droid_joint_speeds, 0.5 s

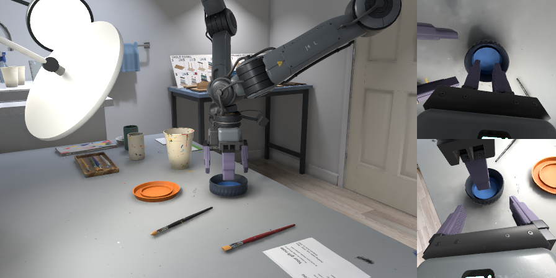R joints -30 -1 -30 70 -8 4 153, 161 76 43, 51 60 -61, 76 -65 0, 94. L joints -10 25 -45 92 -24 -65 29, 208 131 51, 0 0 -100, 66 75 0, 28. Torso joints 735. Base. Camera 818 756 355, -64 -73 -24, -75 66 -2

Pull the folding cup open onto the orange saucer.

[0.18, -0.12, 0.01, -0.30, 0.01, 0.08, -0.02, 0.00, 0.05, -0.03, -0.07, -0.15, 0.08, 0.09, -0.04, 0.49, 0.000, 0.000, 0.000, 0.000]
